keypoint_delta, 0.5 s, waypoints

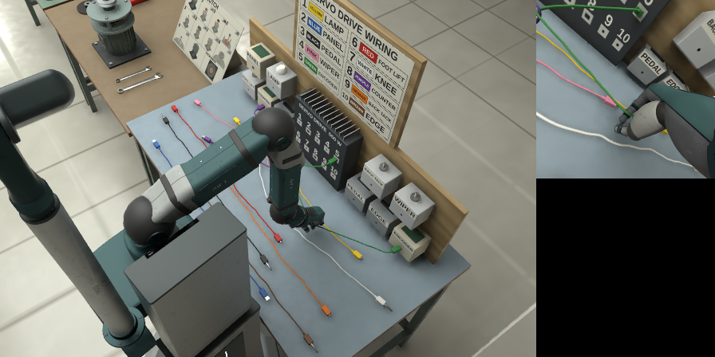R 138 1330 785, 0 100 0, 88 -1 47, 0, tips 15 38 124, 16 59 126, 6 43 74. Base. Camera 2158, 0 80 59, 100 0 0

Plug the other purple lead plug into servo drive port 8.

R448499460499501500500501499t500500500i501494498m500500500 B500500500
